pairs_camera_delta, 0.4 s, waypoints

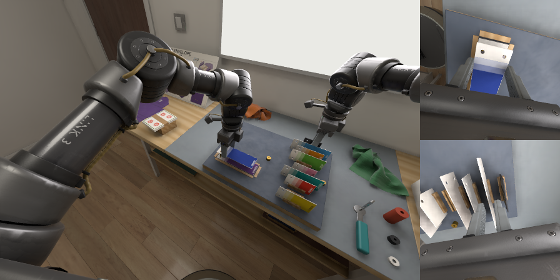R 424 4 639, 0 72 69, 56 -57 60, 18. L 75 40 652, 0 72 69, 56 -58 60, 57. Base. Camera 1351, 0 -72 -69

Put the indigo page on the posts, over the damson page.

R: position x=+0 y=+6 z=+6 rotation rx=-0.1 ry=+0.0 rz=+0.0 | L: position x=+0 y=+4 z=+3 rotation rx=+0.1 ry=+0.0 rz=+0.0 grip=-4 | base forward=+0 left=+0 turn_left=+0.0
